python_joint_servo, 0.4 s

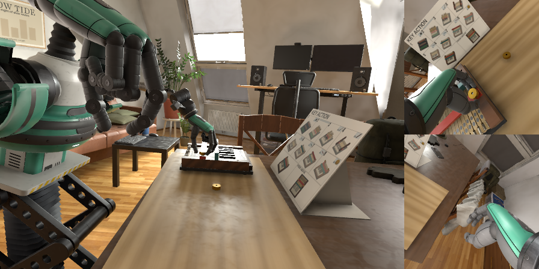R joints 142 97 -92 123 -91 90 -154, 419 -383 304, 1 0 -100, 100 -1 1, 22, tips 15 28 124, 24 65 125, 6 65 125, -10 40 66, -22 39 59. L joints 91 101 -85 137 65 -53 39, 427 312 91, -1 -1 -100, -99 12 1, 31, tips 15 -24 125, 23 -70 125, 7 -70 126, -10 -40 66, -21 -39 60. Torso joints 167. Base. Camera 545 -659 352, -12 97 -20, 99 14 5
right.servo_j([2.486, 1.701, -1.610, 2.154, -1.583, 1.569, -2.682])
right.gripper.move(0.022)
right.move_thumb(0.015, 0.028, 0.124)
right.move_index(0.024, 0.065, 0.125)
right.move_middle(0.006, 0.065, 0.125)
right.move_ring(-0.010, 0.040, 0.066)
right.move_little(-0.022, 0.039, 0.059)
left.servo_j([1.594, 1.757, -1.491, 2.399, 1.135, -0.928, 0.679])
left.gripper.move(0.031)
left.move_thumb(0.015, -0.024, 0.125)
left.move_index(0.023, -0.070, 0.125)
left.move_middle(0.007, -0.070, 0.126)
left.move_ring(-0.010, -0.040, 0.066)
left.move_little(-0.021, -0.039, 0.060)
torso.move(0.167)
base.move(0.000, 0.000, 0.000)

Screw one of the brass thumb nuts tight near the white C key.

right.servo_j([2.487, 1.701, -1.609, 2.154, -1.582, 1.570, -2.681])
right.move_thumb(0.014, 0.028, 0.124)
right.move_little(-0.021, 0.039, 0.059)
left.servo_j([1.564, 1.504, -1.447, 2.455, 0.836, -1.544, 1.639])
left.move_index(0.023, -0.069, 0.125)
left.move_little(-0.021, -0.039, 0.059)
